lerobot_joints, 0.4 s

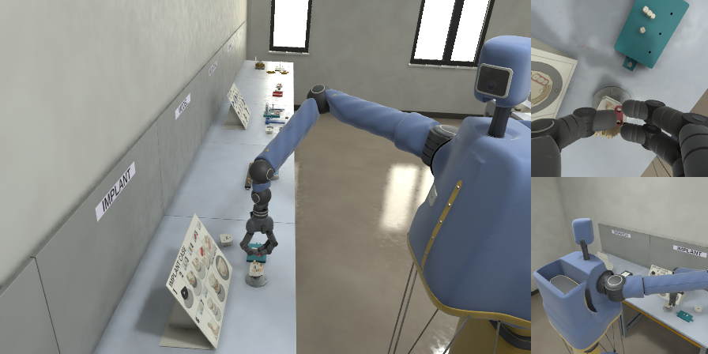R joints 97 50 -123 110 -60 -4 -57, 676 -327 104, 1 5 -100, -91 -40 -3, 4, tips 0 -15 159, 15 12 161, -15 12 160. Torso joints 834. Base. Camera 607 1045 1139, 3 -89 -45, -100 -6 4
{"j1.pos": 97.2, "j2.pos": 50.4, "j3.pos": -123.4, "j4.pos": 110.1, "j5.pos": -59.7, "j6.pos": -4.2, "j7.pos": -56.9, "grip.pos": 3, "thumb_x.pos": 0.0, "thumb_y.pos": -14.7, "thumb_z.pos": 159.1, "index_x.pos": 15.2, "index_y.pos": 11.8, "index_z.pos": 160.7, "middle_x.pos": -15.2, "middle_y.pos": 12.0, "middle_z.pos": 160.1, "t1.pos": 833.6, "forward.pos": 0.0, "left.pos": 0.0, "turn_left.pos": 0.0}

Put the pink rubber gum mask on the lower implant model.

{"j1.pos": 97.2, "j2.pos": 50.6, "j3.pos": -122.5, "j4.pos": 111.4, "j5.pos": -60.1, "j6.pos": -5.2, "j7.pos": -73.7, "grip.pos": 0, "thumb_x.pos": 0.0, "thumb_y.pos": -11.8, "thumb_z.pos": 157.6, "index_x.pos": 15.2, "index_y.pos": 9.7, "index_z.pos": 159.4, "middle_x.pos": -15.2, "middle_y.pos": 10.8, "middle_z.pos": 159.0, "t1.pos": 826.3, "forward.pos": 0.0, "left.pos": 0.0, "turn_left.pos": 0.0}
